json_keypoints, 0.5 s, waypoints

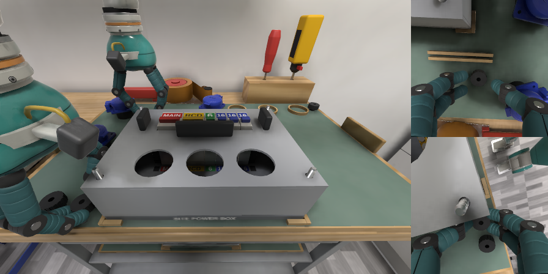R 306 158 32, 1 0 -100, -97 25 -1, 16, tips 0 -17 145, 12 16 146, -12 17 146. L 532 142 50, 1 0 -100, 0 100 0, 32, tips 0 25 146, 12 -24 146, -12 -24 146. Base. Head 0 37. Camera 195 0 217, 80 0 -60, 0 -100 0
{"right": {"points": [304.9, 158.5, 152.1, 323.1, 153.8, 32.2, 288.3, 162.9, 32.0], "thumb": [0.0, -16.8, 144.7], "index": [11.5, 15.9, 145.9], "middle": [-11.5, 16.7, 146.3]}, "left": {"points": [531.0, 142.3, 169.8, 531.8, 168.1, 49.7, 531.6, 115.9, 49.9], "thumb": [0.0, 25.1, 145.8], "index": [11.5, -24.1, 146.5], "middle": [-11.5, -24.2, 146.4]}, "base": [0.0, 0.0, 0.000], "head": [-0.002, 0.648]}

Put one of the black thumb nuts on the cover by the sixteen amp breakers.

{"right": {"points": [312.2, 145.9, 219.6, 323.2, 142.5, 99.7, 302.9, 149.0, 99.5], "thumb": [0.0, -8.8, 142.7], "index": [11.5, 11.0, 144.9], "middle": [-11.5, 11.0, 144.3]}, "left": {"points": [531.0, 142.3, 169.7, 531.8, 168.4, 49.7, 531.6, 115.5, 49.8], "thumb": [0.0, 25.5, 145.9], "index": [11.5, -24.5, 146.5], "middle": [-11.5, -24.6, 146.4]}, "base": [0.2, 0.1, 0.000], "head": [-0.002, 0.646]}
